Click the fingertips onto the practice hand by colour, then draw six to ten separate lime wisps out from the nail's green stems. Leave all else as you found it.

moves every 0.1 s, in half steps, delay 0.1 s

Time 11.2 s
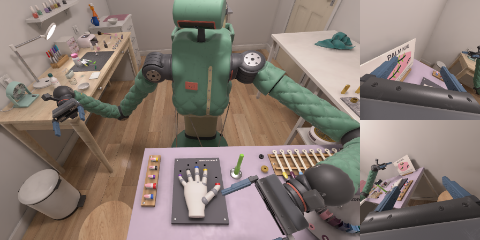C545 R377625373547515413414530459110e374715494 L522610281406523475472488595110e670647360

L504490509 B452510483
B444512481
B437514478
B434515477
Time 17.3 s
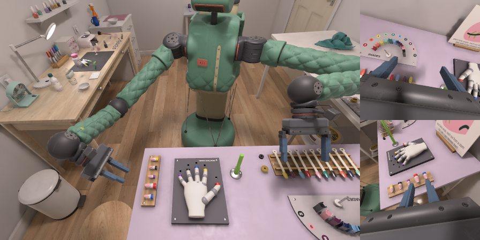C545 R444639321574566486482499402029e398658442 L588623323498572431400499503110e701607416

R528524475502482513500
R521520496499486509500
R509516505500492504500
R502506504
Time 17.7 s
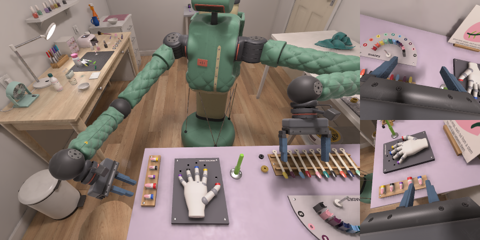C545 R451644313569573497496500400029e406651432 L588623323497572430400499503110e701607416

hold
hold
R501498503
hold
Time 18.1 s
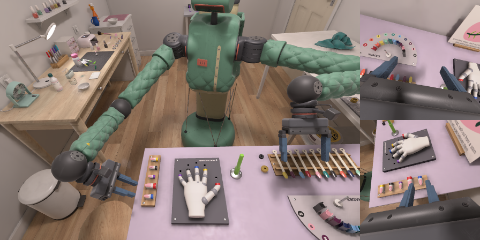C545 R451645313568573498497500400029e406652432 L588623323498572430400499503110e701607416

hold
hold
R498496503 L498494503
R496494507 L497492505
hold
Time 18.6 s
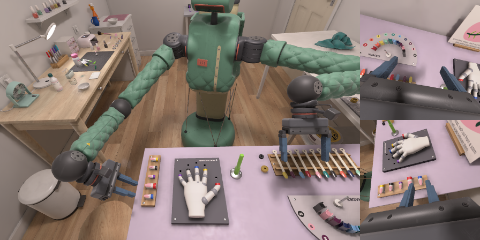C545 R451645314568573498497500400029e406652432 L588623323498572430400499503110e701607416

L497494505
L498496503
hold
R501500505
R507512516
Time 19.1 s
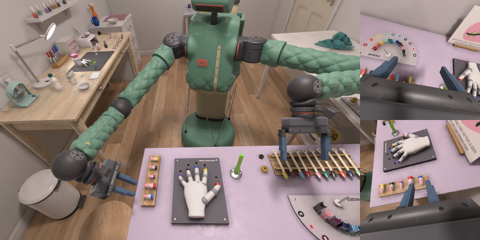C545 R451645314568573498497500400029e406652433 L588623324498572430400499503110e701607416

R512528528
R518544541500498500500e500550521
R522550543
R526550536
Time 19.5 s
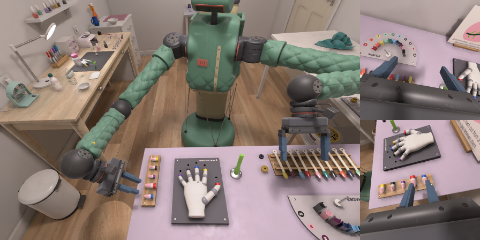C545 R453651319568573498497500400029e404658436 L588623324497572430400499503110e701607416

R522542526
R520534516
R515520506
R508510502
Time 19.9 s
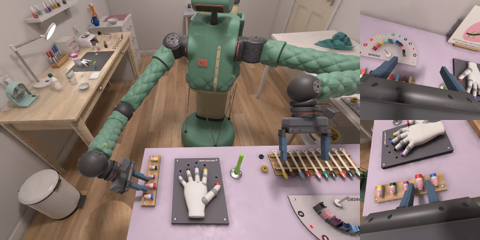C545 R458660324568573498498500400029e403666441 L588623324498572430400499503110e701607416

R503504502
hold
R499496502500498500471
hold
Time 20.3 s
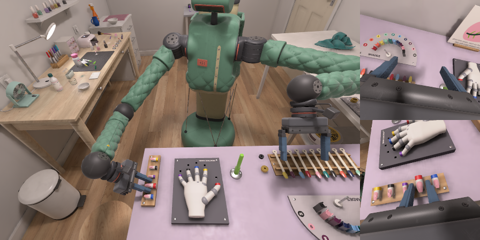C545 R460662324568573499498500400029e404667441 L588623324498572430400499503110e701607416

hold
hold
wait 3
R501492503
R501484503
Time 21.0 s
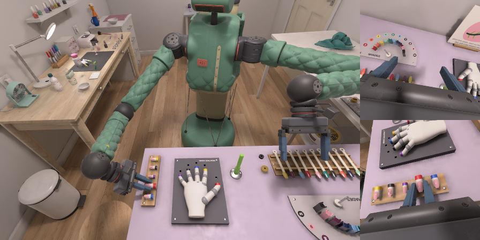C545 R460662324568573499499500400018e404667441 L588623324498572430400499503110e701607416

R499474502
R499466502500504500500
R503454502500518500500
R509444501498530499500
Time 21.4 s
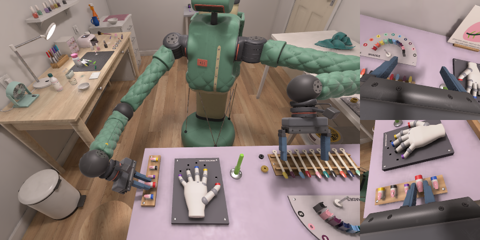C545 R460658324568573499498500400018e403665440 L588623324498572430400499503110e701607416

R521448503498538499500e498510508
R535460507498540499500
R554480510500538500500
R565492515501538498500
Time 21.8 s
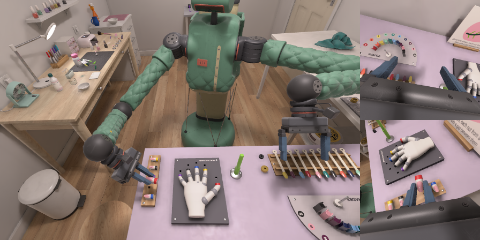C545 R465648324565573479470499405018e401667444 L588622324497572430400499503110e701607416

R573496517501538498500
R573498517498540499500
R575496518498540499500e524530498
R575498518498538499500
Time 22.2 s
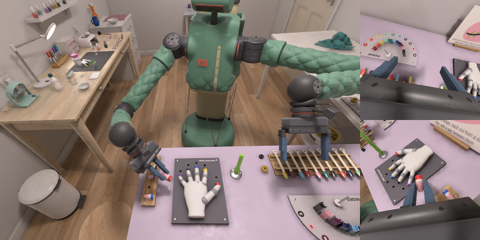C545 R478648327558573465448500415018e402671445 L588623324498572430400499503110e701607416

R573498517500538500500
R572498519500538500500
R571498521500540500500
R571498521500540500500
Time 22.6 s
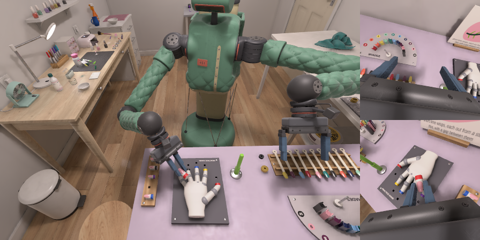C545 R494648330546573450427500432018e407676444 L588623324497572430400499503110e700607415

R571498521500540500500e555518472
R571498521500538500500
R571498521500538500500
R570498520500538500500
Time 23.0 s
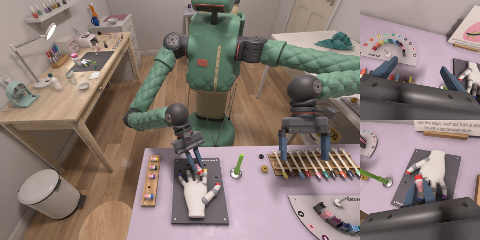C545 R509649334530573439411500455018e417679439 L588623324498572430400499503110e700607415

R568500519500540500500e560498463
R556508511500538500500e537474464
R538524499500536500500e515462470
R518536489500532500500e504466477
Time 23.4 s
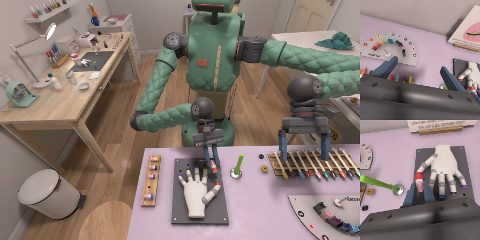C545 R523650337512573433402500482018e427677431 L588623324497572430400499503110e700607415

R504534486500526500500e502478485
R497522489498518499500e499482490
R499510495e494482494
R498504499500502500500e491480495
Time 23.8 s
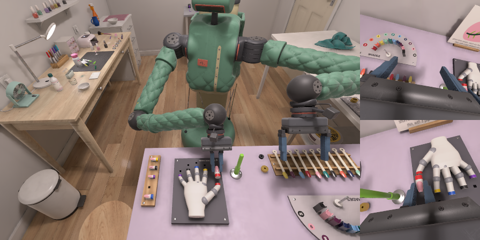C545 R525656334499573431400500501018e427671428 L588623324498572431400499503110e700607415

Re490478494
Re490478494
R499498502e489478496
Re491478495
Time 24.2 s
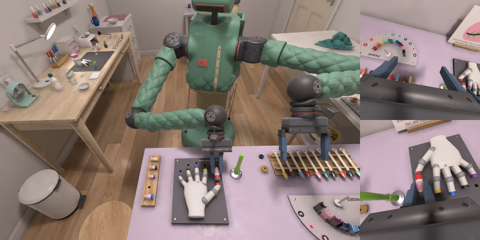C545 R525657334498573431400500502018e424666427 L588623324498572430400499503110e700607415

hold
hold
R499496502
hold
hold
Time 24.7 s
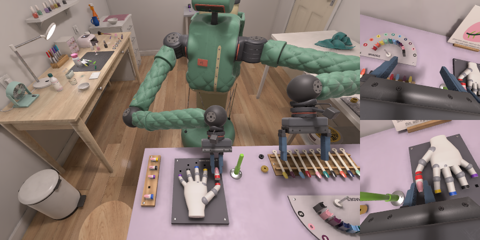C545 R525658334499573432400500502018e422663426 L588623324498572430400499503110e700607415

R499498495
R498500487497500501500
R498502487
R500502493
R498502499
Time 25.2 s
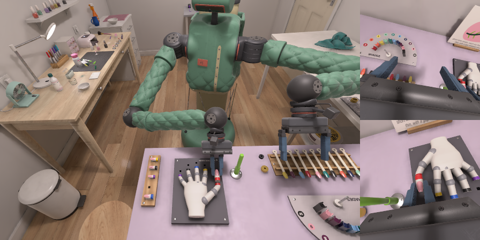C545 R525658331498572431400499502018e423662426 L588623324498572430400499503110e700607415

R499502502
R499504502
R499506502
hold
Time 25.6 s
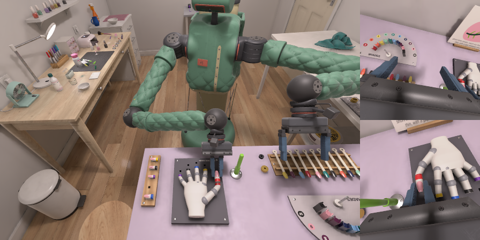C545 R525659331498572431400499502018e423663426 L588622324498572430400499503110e700607415

hold
hold
R499508502
R498516503
R497520505
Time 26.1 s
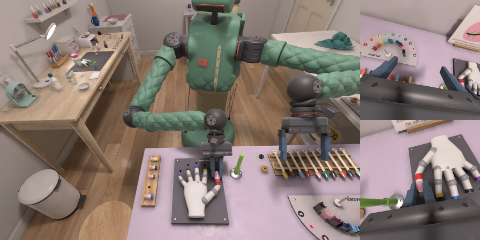C545 R525660331498572430400499502018e423664427 L588623324498572430400499503110e700607415

R497522505502500501500
R498526503
R500530504
R500530504
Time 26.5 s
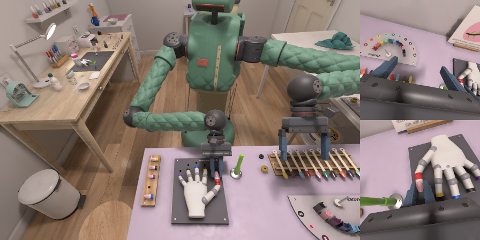C545 R525661331498570429400499502018e422665427 L588622324498572430400499503110e700607415

hold
R498516503
R499506502
R499500502
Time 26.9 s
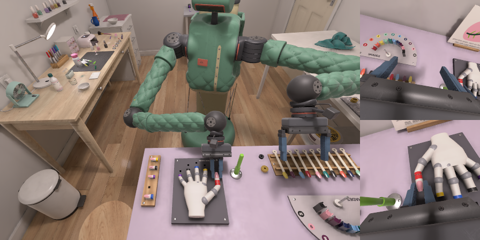C545 R525662331498570429400499502018e422665427 L588623324498572430400499503110e700607415

R497494501
hold
hold
R497492501500500500510
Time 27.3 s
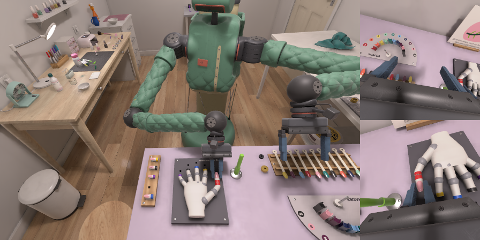C545 R525662331498572431400499502018e423665427 L588623323498572431400499503110e700607415

R497492501500500500508
hold
R499496502
R500492504
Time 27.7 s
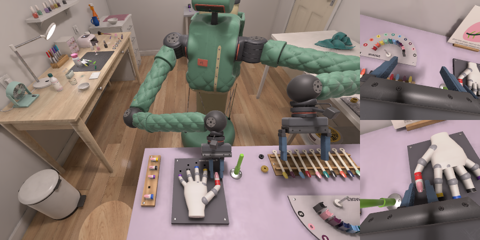C545 R525662331498572431400499502026e423664427 L588622324498572430400499503110e700607415

R500482507
R489470512500494500500
R471462513500484500500
R452458516500474500500
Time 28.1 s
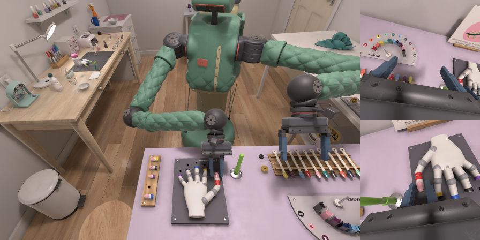C545 R524659332499573431400499500026e422663427 L588623324497572430400499503110e700607415

R442460517500466500500
R438472519500462500500
R441484519500460500500
R442494520501460498500
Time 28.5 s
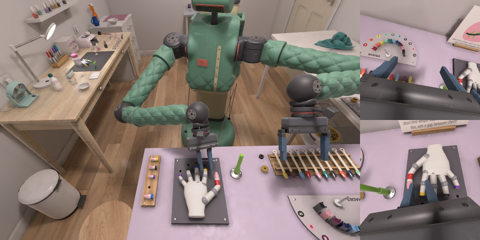C545 R514652335514573433402499478026e407659434 L587622324498572430400499503110e700607415

R443496518501462498500
R443496518500462500500
R441496519500460500500
R440498520500460500500
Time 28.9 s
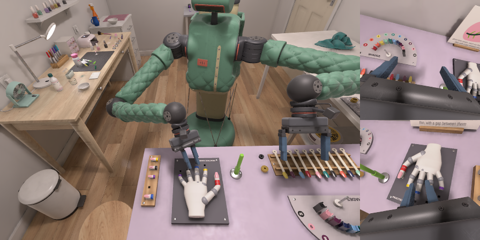C545 R501651339534573440414499449026e391658448 L588623324497572430400499503110e700607415

R441498521501460498500
R444498521503460499500
R444498521502460501500
R441498521500462500500
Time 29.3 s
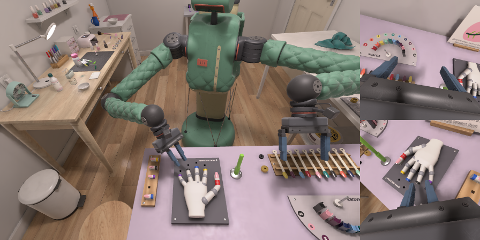C545 R490651342548573452429499429026e384657455 L588622324498572430400499503110e701607415

R440496523500462500500
R439498522500460500500
R441498521500460500500
R439500522500460500500
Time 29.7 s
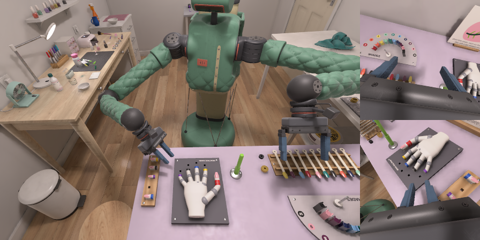C545 R476652347561573469455499411026e377656463 L588622324497572430400499503110e701607416

R438502524502460501500
R436506523502462501500
R436510523500462500500
R446512522500466500500
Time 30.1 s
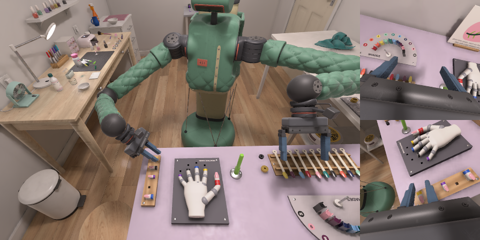C545 R465652351566574485478500402026e376655465 L588623324498572430400499503110e701607416

R457510519502474501500
R472506512502484501500
R484502507
R494500503500498500500
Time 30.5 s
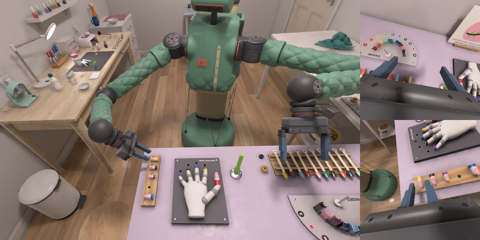C545 R456655354568574498497500400026e375655466 L588623324498572430400499503110e701607416

hold
hold
hold
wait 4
R513514501
